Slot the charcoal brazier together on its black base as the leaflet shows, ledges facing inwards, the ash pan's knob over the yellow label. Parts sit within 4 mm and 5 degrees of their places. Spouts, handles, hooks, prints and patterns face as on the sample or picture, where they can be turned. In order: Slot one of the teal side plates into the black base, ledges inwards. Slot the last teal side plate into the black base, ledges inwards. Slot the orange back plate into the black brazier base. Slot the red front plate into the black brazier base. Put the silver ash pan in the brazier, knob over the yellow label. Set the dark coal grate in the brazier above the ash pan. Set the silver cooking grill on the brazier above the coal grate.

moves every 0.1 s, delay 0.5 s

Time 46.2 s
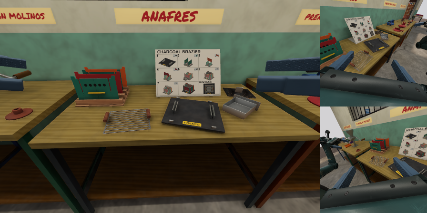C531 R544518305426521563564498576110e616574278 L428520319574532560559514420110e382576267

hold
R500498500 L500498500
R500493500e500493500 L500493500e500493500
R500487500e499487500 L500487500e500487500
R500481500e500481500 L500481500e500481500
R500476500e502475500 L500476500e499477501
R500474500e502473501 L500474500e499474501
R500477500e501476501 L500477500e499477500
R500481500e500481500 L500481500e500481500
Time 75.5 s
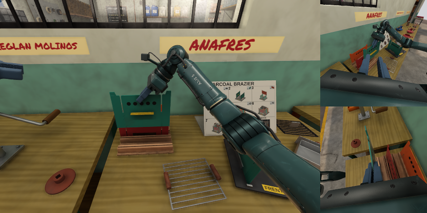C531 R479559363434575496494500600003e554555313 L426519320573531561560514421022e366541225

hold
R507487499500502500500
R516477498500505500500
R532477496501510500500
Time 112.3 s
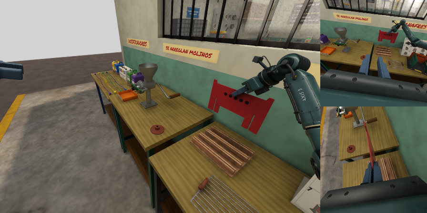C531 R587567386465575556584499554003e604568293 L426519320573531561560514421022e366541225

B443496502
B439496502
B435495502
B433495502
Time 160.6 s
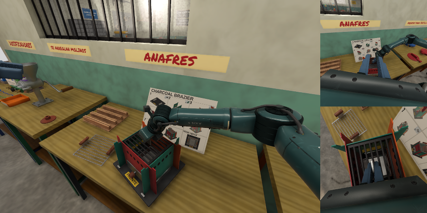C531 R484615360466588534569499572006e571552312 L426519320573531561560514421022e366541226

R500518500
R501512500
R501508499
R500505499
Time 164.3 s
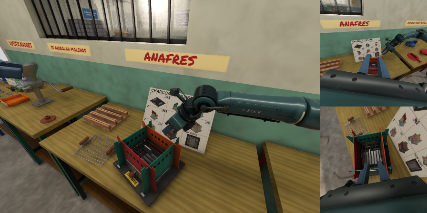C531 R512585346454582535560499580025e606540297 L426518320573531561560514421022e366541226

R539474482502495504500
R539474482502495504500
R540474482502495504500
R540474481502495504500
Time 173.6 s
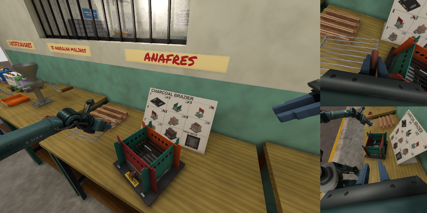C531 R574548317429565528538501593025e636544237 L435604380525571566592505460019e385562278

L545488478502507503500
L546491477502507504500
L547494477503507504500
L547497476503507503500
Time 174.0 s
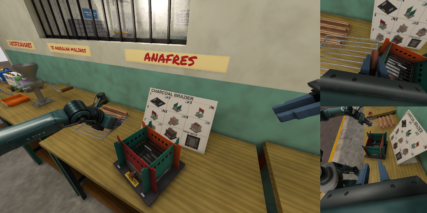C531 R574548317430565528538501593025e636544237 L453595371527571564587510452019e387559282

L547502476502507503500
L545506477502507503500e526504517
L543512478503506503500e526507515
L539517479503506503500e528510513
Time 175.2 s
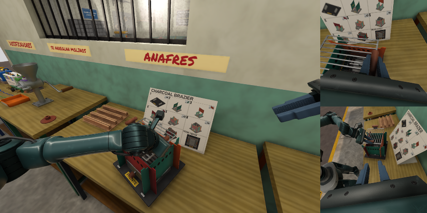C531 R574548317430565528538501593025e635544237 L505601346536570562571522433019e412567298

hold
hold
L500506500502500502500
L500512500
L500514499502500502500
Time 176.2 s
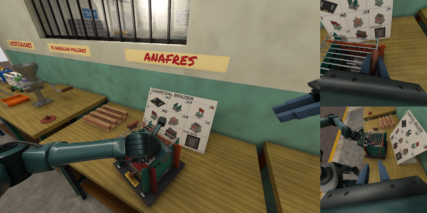C531 R574548317429565528538501593025e635544237 L505606346535570562571524434019e413570297

hold
L499503499
hold
hold
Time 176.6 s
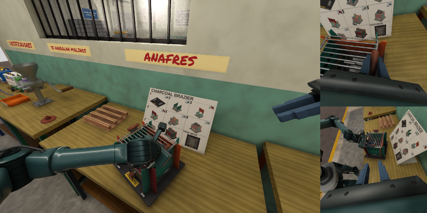C531 R574548317429565528538501593025e636544237 L505611346534570563570525434019e413573296

L500499500501500501500
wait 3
L500500500500500500519
hold
hold
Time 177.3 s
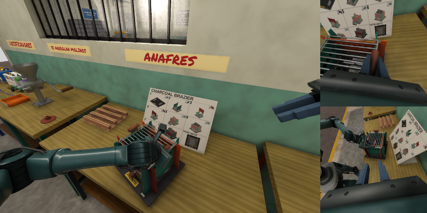C531 R574548317430565528538501593025e636544237 L505611346534569564570526434019e413573296

hold
hold
hold
L500496500
L499485500
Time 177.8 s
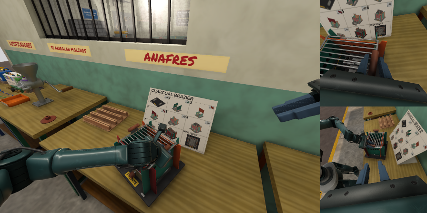C531 R574548317429565528538501593025e635544237 L505611346534569563571526434037e413573296

L498473497499500501500
L495464491
L491460484500500500540
L486461475500500500540
L485465472500500500540e486480498
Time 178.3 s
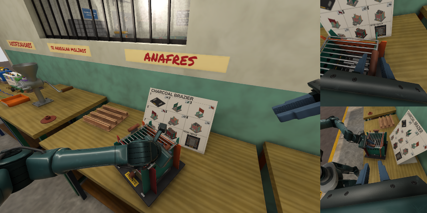C531 R574548317429565528538501593025e635544237 L505609346534569564570526434038e413572297

L487473476
L490481483
L494489490
L497494496
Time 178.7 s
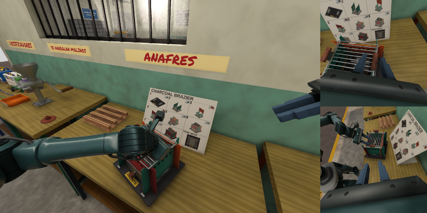C531 R574548317429565528537501593025e635544237 L502592339534570563570526434048e409564298

hold
hold
hold
hold
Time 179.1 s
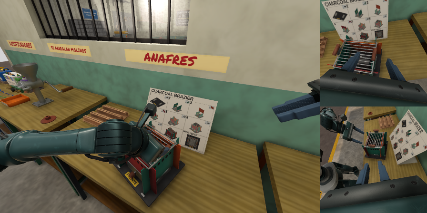C531 R574548317429565528537501593025e636544237 L497583331534569563571525434079e405559297

hold
hold
hold
hold
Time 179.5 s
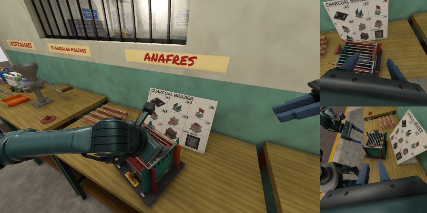C531 R574548317429565528538501593025e635544237 L497582330534570563571525434079e405558297

hold
hold
hold
hold
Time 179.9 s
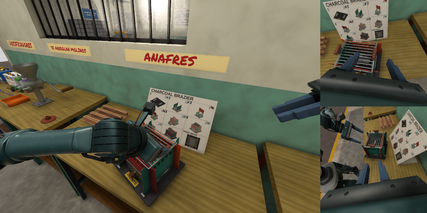C531 R574548317429565528538501593025e635544237 L497582330534570563571525434079e405558297

hold
hold
hold
hold
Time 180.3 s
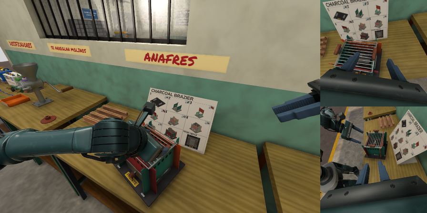C531 R574548317429565528538501593025e635544237 L497582330534570563571525434079e405558297

done
